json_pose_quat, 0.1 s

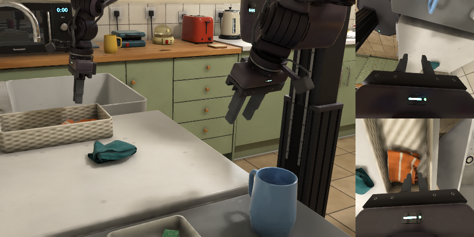R 629 -217 948, 14 1 -99, -1 -100 -1, 17. L 406 296 1021, 5 -43 -90, 99 12 0, 37. Base. Camera 847 890 1258, -43 -85 -32, -90 44 2
{"right": {"position": [0.629, -0.217, 0.948], "rotation": [0.003, -0.998, 0.004, -0.069], "gripper": 0.017}, "left": {"position": [0.406, 0.296, 1.021], "rotation": [0.169, 0.645, 0.730, -0.149], "gripper": 0.037}, "base": [0.000, 0.000, 0.000]}

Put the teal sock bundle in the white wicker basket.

{"right": {"position": [0.629, -0.216, 0.950], "rotation": [0.001, -0.997, 0.004, -0.071]}}
